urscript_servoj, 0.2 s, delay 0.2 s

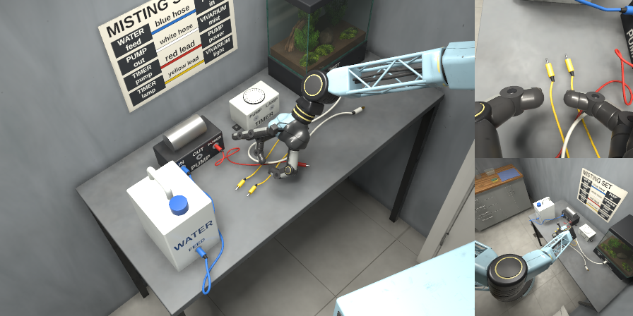R joints 44 101 62 81 -51 47 -2, 734 109 65, -10 64 -76, 97 25 8, 24, tips 0 -24 158, 30 125 157, 0 22 160, -30 124 157. Torso joints 781. Camera -18 392 1106, 61 -17 -78, -36 -93 -8
servoj([0.7607, 1.7632, 1.0808, 1.4221, -0.8848, 0.8177, -0.0399])
rq_move(216)
set_thumb([0.000, -0.024, 0.158])
set_index([0.030, 0.125, 0.157])
set_middle([0.000, 0.022, 0.160])
set_ring([-0.030, 0.124, 0.157])
set_torso([0.781])

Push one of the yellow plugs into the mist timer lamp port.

servoj([0.7524, 1.7662, 1.0773, 1.4200, -0.8853, 0.8103, -0.0374])
rq_move(215)
set_middle([0.000, 0.023, 0.160])
